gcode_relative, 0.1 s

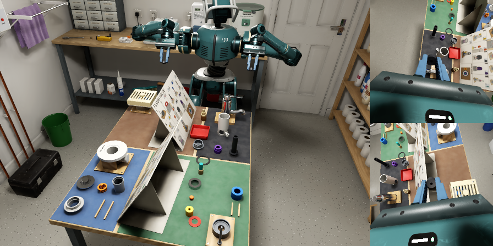R 483 -236 355, 65 5 -76, 7 -100 0, 21. L 485 245 357, 66 -4 -75, -5 -100 0, 21. Base. Camera 1859 205 957, -79 -19 -58, -23 97 0

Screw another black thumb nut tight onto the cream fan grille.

T1 G91 G1 X0.0 Y0.0 Z0.0 A0.0 B0.0 C0.0 S0.3
T2 G91 G1 X0.0 Y0.0 Z0.0 A0.0 B0.0 C0.0 S0.7
M100 (base) 0.0 -17.1 0.0
